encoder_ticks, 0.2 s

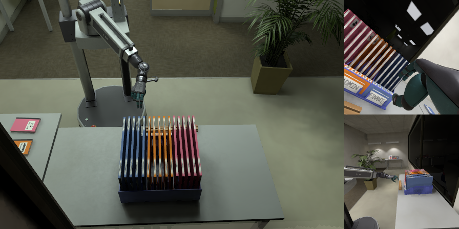R joints -33 69 24 -88 -50 105, 647 198 188, 57 -21 -79, 75 -26 61, 45, tips 14 17 122, 24 78 123, 7 78 123, -9 32 78, -18 32 70. Torso joints 713. Base. Camera 1718 92 1359, -63 17 -76, 23 97 3
1676,2828,24,1052,1482,3237,45,14,17,122,24,78,123,7,78,123,-9,32,78,-18,32,70,713,0,0,2048

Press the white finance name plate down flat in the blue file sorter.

1673,2830,22,1055,1478,3234,46,15,17,122,24,78,123,7,78,123,-9,31,78,-18,33,71,713,0,0,2048
